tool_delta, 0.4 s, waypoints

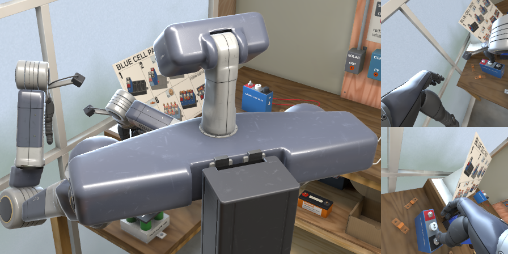R -183 909 1371, 1 100 0, 10 0 100, 38, tips 15 20 124, 24 73 126, 6 73 125, -10 40 66, -21 39 59. L -367 726 1175, 0 100 0, 31 0 -95, 96, tips 15 12 123, 21 -106 124, 4 -106 125, -13 -107 122, -28 -104 102. Base. Camera 1085, 1 52 85, 100 -1 0

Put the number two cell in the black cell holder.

R501499508500501502485t501506499i499494499m500496499r500500499l500501500 L500500500500500500500 B500500500
